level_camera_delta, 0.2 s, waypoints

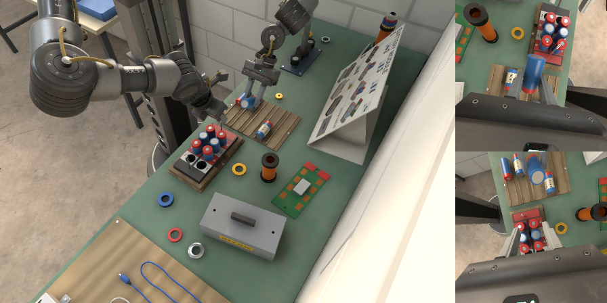R -63 724 643, 24 91 33, 81 0 -59, 46. L 48 762 739, -32 84 -44, -81 0 59, 31. Base. Camera 1708, -3 82 57, 100 4 0

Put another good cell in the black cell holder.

R514485520517500487500 L465486494486501510470 B500500500
